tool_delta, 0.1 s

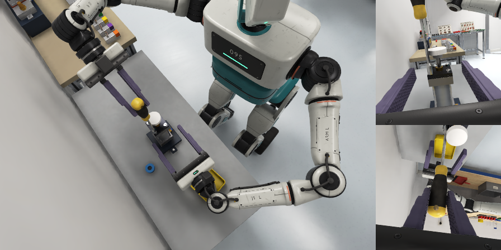R -190 620 308, 53 64 -55, 72 0 69, 33. L -135 790 274, -60 0 80, 80 -1 60, 90. Base. Camera 961, -8 92 37, 100 9 0

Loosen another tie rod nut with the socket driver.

R497501498504499503468 L500500500500500500500 B500500500
